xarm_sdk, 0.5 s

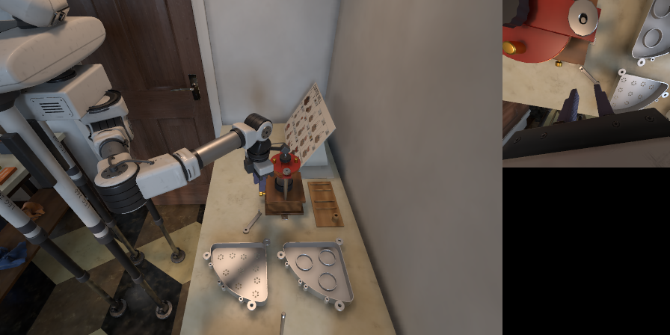R 710 -92 191, -1 0 -100, 43 -90 0, 30. Base. Camera 720 -667 786, -4 74 -67, 100 1 -5
arm.set_servo_cartesian([710.2, -91.6, 190.6, 179.9, 0.5, 25.7])
arm.set_gripper_position(228)
base.move(0.0, 0.0, 0.0)

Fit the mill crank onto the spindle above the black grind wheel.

arm.set_servo_cartesian([674.9, -125.1, 90.9, 179.8, 0.3, 53.2])
base.move(0.2, -0.1, 0.0)
